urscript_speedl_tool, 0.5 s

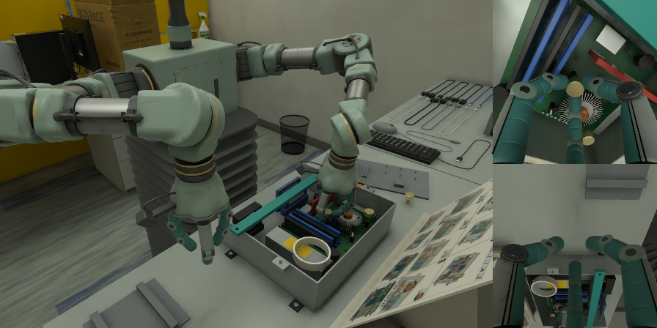R -80 400 400, 0 100 0, -26 0 97, 32, tips 0 -24 147, 21 12 147, -21 12 147. L 196 523 637, -8 99 7, -30 -9 95, 19, tips 0 18 146, 15 -9 146, -15 -8 146. Base. Camera 587, -1 51 86, 100 2 0

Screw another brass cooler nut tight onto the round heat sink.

speedl(in_tool([0.000, 0.000, 0.000, 0.00, 0.00, 0.00]), a=5) # right
rq_move(197) # right
set_thumb([0.000, 0.000, 0.000]) # right
set_index([0.000, 0.000, 0.000]) # right
set_middle([0.000, 0.000, 0.000]) # right
speedl(in_tool([0.000, 0.000, 0.000, 0.00, 0.00, 0.00]), a=5) # left
rq_move(209) # left
set_thumb([0.000, 0.009, 0.001]) # left
set_index([0.011, -0.008, 0.001]) # left
set_middle([-0.010, -0.006, 0.002]) # left
set_base([0.000, 0.000, 0.000])
